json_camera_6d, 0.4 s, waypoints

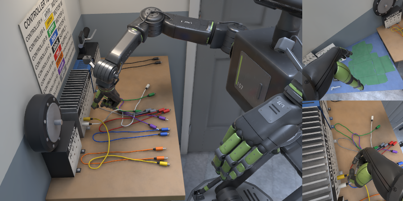R -203 31 1072, -51 76 41, 52 -12 85, 6, tips 17 31 106, 18 63 108, 7 43 71, -10 40 62, -21 40 56. L 177 102 510, 2 78 63, 96 -19 19, 96, tips 15 12 123, 21 -106 124, 4 -106 125, -13 -107 122, -28 -104 102. Base. Camera 1634, -2 -78 -63
{"right": {"position": [-0.203, 0.031, 1.072], "rotation": [-0.689, -0.645, 0.331, 0.516, -0.117, 0.849], "gripper": 0.006, "thumb": [0.017, 0.031, 0.106], "index": [0.018, 0.063, 0.108], "middle": [0.007, 0.043, 0.071], "ring": [-0.010, 0.040, 0.062], "little": [-0.021, 0.040, 0.056]}, "left": {"position": [0.177, 0.102, 0.510], "rotation": [-0.265, -0.601, 0.754, 0.964, -0.185, 0.191], "gripper": 0.096, "thumb": [0.015, 0.012, 0.123], "index": [0.021, -0.106, 0.124], "middle": [0.004, -0.106, 0.125], "ring": [-0.013, -0.107, 0.122], "little": [-0.028, -0.104, 0.102]}, "base": [0.000, 0.000, 0.000]}

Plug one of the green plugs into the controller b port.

{"right": {"position": [-0.173, 0.019, 1.077], "rotation": [-0.269, -0.828, 0.492, 0.859, 0.025, 0.512], "gripper": 0.007, "thumb": [0.017, 0.032, 0.107], "index": [0.018, 0.063, 0.107], "middle": [0.007, 0.044, 0.074], "ring": [-0.010, 0.040, 0.065], "little": [-0.022, 0.040, 0.058]}, "left": {"position": [0.177, 0.102, 0.510], "rotation": [-0.265, -0.601, 0.754, 0.964, -0.183, 0.193], "gripper": 0.096, "thumb": [0.015, 0.012, 0.123], "index": [0.021, -0.106, 0.124], "middle": [0.004, -0.106, 0.125], "ring": [-0.013, -0.107, 0.122], "little": [-0.028, -0.104, 0.102]}, "base": [0.000, 0.000, 0.000]}
